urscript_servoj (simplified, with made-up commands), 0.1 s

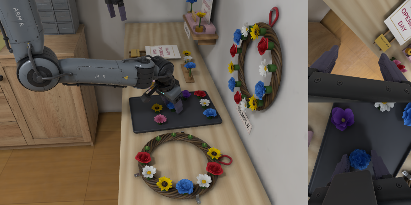R joints -6 2 1 86 -17 -59 -2, 454 -221 31, 34 11 -93, 30 -95 0, 52. L joints 35 64 -54 93 -66 -20 -58, 445 405 176, 14 -7 -99, 27 -96 11, 94. Torso joints 617. Base. Camera 74 -872 644, 33 71 -62, 91 -41 0
right: servoj([-0.1052, 0.0319, 0.0211, 1.5016, -0.2940, -1.0267, -0.0381])
right: rq_move(114)
left: servoj([0.6148, 1.1155, -0.9372, 1.6318, -1.1594, -0.3551, -1.0057])
left: rq_move(0)
set_torso([0.617])
set_base([0.000, 0.000, 0.0000])

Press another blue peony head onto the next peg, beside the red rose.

right: servoj([-0.1056, 0.0316, 0.0214, 1.5025, -0.2942, -1.0281, -0.0376])
right: rq_move(120)
set_base([0.000, 0.000, -0.0001])
